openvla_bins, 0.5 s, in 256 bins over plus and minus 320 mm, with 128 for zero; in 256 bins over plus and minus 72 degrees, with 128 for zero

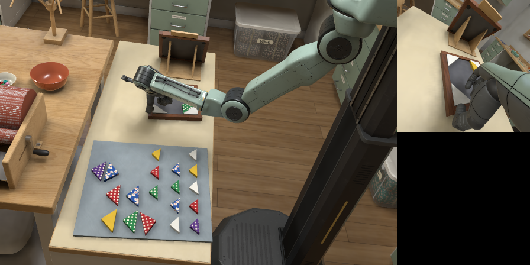R -173 -103 1727, -13 72 68, 52 -54 66, 26, tips 22 25 129, 22 88 130, 8 52 89, -13 48 79. Base. Camera 1169, 13 -72 -68

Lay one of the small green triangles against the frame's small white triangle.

137 150 100 134 93 95 45 128 128 128 128 127 128 128 128 128 128 128 128 128 128 128
